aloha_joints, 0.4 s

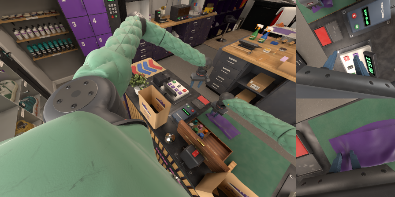R joints 71 5 -104 64 -102 69 70, 830 148 903, 0 -1 -100, -11 -99 1, 26. L joints 95 52 -119 96 90 -64 -82, 794 379 1072, 0 0 -100, -82 57 0, 51. Torso joints 942. Base. Head 55 50. Camera 111 71 1696, 36 52 -77, 82 -57 -1
[1.660, 0.916, -2.085, 1.677, 1.570, -1.122, -1.431, 0.46, 1.244, 0.083, -1.811, 1.117, -1.780, 1.199, 1.226, 0.24, 0.942, 0.000, 0.000, 0.000, 0.959, 0.872]

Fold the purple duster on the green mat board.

[1.660, 0.916, -2.085, 1.677, 1.571, -1.122, -1.431, 0.46, 1.241, 0.090, -1.817, 1.116, -1.780, 1.203, 1.219, 0.15, 0.942, 0.000, 0.000, 0.000, 0.960, 0.872]
